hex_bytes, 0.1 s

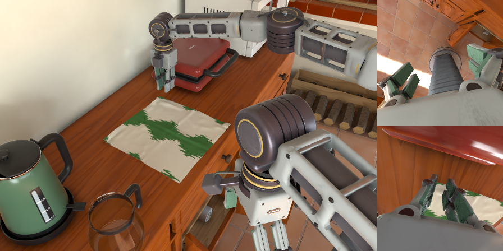R -88 669 1048, 0 100 0, 84 0 -54, 23. L 106 487 301, 0 100 0, -26 0 97, 112. Camera 732, 0 64 77, 100 0 0

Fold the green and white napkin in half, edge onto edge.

7FC80A8007FC80D7FECC67FD7FD7FE800800800000
